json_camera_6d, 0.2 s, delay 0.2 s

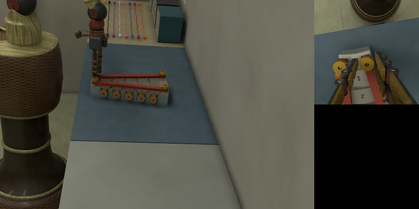R -281 -154 1832, -10 85 51, 3 -51 86, 36. Base. Camera 935, 10 -85 -51
{"arm": {"position": [-0.281, -0.154, 1.832], "rotation": [-0.994, -0.106, -0.024, 0.034, -0.510, 0.860], "gripper": 0.036}, "base": [0.000, 0.000, 0.000]}

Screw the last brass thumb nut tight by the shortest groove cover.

{"arm": {"position": [-0.281, -0.155, 1.831], "rotation": [-0.638, 0.345, -0.689, -0.764, -0.392, 0.512], "gripper": 0.036}, "base": [0.000, 0.000, 0.000]}
